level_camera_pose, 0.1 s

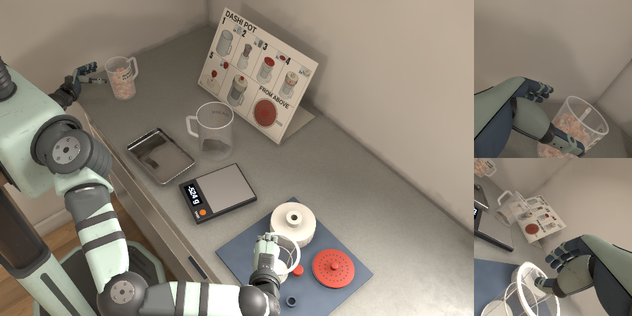R 63 958 475, 7 86 51, 12 -52 85, 26, tips 13 20 104, 18 59 105, 4 59 105, -10 59 102. L -474 998 1168, 84 18 51, 52 0 -85, 81, tips 12 11 103, 18 -89 104, 3 -90 106, -11 -90 102. Base. Camera 1130, 0 78 62, 100 0 0
R516740369507586551512448585026t500500500i500500500m500500500r500500500 L381750542584518551552500415081t500500500i500500500m500500500r500500500 B500500500

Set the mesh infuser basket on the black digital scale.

R519740365508585551512448585025t501500500 L382750542584518551552499415081
